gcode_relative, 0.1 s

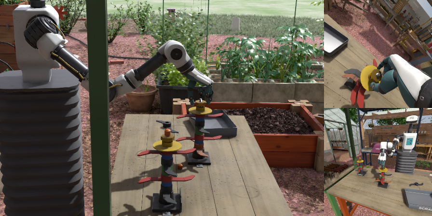R 608 -362 242, 0 0 -100, 100 -3 0, 30, tips 15 16 124, 15 78 125, 6 43 71, -10 40 62, -21 39 56. Base. Camera 190 -2082 788, 15 94 -31, 99 -15 1

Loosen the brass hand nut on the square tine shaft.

G91 G1 X0.0 Y-0.1 Z-0.6 A0.3 B0.0 C-11.5 S30.0
M100 (middle) 0.0 0.2 1.1
M100 (little) -0.5 -0.1 1.1
